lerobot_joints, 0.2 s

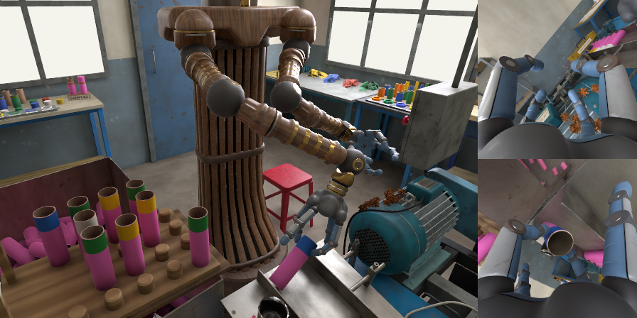R joints 14 88 -116 78 74 -92 59, 756 -148 930, 10 -54 -84, 99 17 1, 46, tips 0 -33 178, 127 0 172, -1 32 178, -121 0 175. L joints -43 82 137 133 28 -116 -29, 644 247 1085, 97 -26 0, -26 -97 0, 79, tips 0 50 179, 49 0 179, 0 -49 179, -49 0 179. Torso joints 404. Base. Camera 1321 -666 1598, -80 40 -45, 44 90 1
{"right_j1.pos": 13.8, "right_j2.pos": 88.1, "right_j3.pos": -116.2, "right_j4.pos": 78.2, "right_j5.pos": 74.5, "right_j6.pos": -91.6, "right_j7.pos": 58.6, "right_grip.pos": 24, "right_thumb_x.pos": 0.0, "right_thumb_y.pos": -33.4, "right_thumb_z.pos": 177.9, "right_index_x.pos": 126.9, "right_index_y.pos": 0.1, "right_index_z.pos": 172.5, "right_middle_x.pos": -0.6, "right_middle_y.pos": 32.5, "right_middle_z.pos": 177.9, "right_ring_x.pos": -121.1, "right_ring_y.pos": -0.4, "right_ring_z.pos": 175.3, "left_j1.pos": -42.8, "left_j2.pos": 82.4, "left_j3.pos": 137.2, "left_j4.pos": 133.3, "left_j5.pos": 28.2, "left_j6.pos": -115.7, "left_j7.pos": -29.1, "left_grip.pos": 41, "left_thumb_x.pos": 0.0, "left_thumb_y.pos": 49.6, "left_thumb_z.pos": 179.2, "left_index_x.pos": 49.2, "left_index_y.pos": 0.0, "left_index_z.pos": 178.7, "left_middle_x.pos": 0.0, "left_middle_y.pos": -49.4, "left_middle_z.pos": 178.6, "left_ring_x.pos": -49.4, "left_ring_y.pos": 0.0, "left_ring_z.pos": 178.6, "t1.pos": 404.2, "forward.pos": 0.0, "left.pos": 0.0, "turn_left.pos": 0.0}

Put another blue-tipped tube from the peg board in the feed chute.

{"right_j1.pos": 19.1, "right_j2.pos": 85.3, "right_j3.pos": -113.2, "right_j4.pos": 79.5, "right_j5.pos": 74.4, "right_j6.pos": -84.5, "right_j7.pos": 55.4, "right_grip.pos": 16, "right_thumb_x.pos": 0.0, "right_thumb_y.pos": -26.5, "right_thumb_z.pos": 174.9, "right_index_x.pos": 129.6, "right_index_y.pos": 0.1, "right_index_z.pos": 170.6, "right_middle_x.pos": -0.5, "right_middle_y.pos": 23.3, "right_middle_z.pos": 174.4, "right_ring_x.pos": -120.8, "right_ring_y.pos": -0.3, "right_ring_z.pos": 175.5, "left_j1.pos": -42.8, "left_j2.pos": 82.5, "left_j3.pos": 137.1, "left_j4.pos": 133.4, "left_j5.pos": 28.1, "left_j6.pos": -115.6, "left_j7.pos": -29.1, "left_grip.pos": 40, "left_thumb_x.pos": 0.0, "left_thumb_y.pos": 49.6, "left_thumb_z.pos": 179.2, "left_index_x.pos": 49.6, "left_index_y.pos": 0.0, "left_index_z.pos": 178.8, "left_middle_x.pos": 0.0, "left_middle_y.pos": -49.3, "left_middle_z.pos": 178.7, "left_ring_x.pos": -49.3, "left_ring_y.pos": 0.0, "left_ring_z.pos": 178.7, "t1.pos": 403.6, "forward.pos": -0.1, "left.pos": 0.0, "turn_left.pos": 0.0}
